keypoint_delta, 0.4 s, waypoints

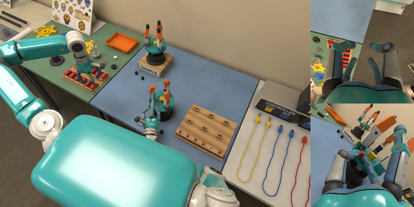R -32 817 543, 6 -3 100, 100 6 -6, 8, tips 0 -15 123, 84 0 117, 0 6 124, -83 0 118. L -324 707 640, 0 100 0, 48 0 -88, 44, tips 0 29 123, 29 0 123, 0 -29 123, -29 0 123. Base. Camera 932, -2 82 57, 100 2 0

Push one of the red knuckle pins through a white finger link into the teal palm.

R501499506506502499490502501t500505498i499500500m500493497r500500500 L500500500502500496498500504t500500500i500500500m500500500r500500500 B500500500
